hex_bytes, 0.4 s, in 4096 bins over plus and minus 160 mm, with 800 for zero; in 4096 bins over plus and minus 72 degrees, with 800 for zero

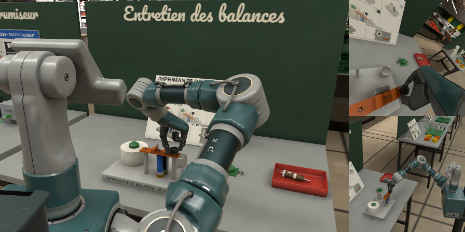R -2 428 908, -1 100 1, 93 0 37, 14, tips 13 27 124, 15 67 125, 7 44 65, -9 41 58, -21 40 53. Base. Camera 572, 0 33 94, 100 0 0

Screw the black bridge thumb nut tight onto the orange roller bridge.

7F580A7EB80B80238BCCA7F07A98067F884F80880080080D80280280C800800800800800800
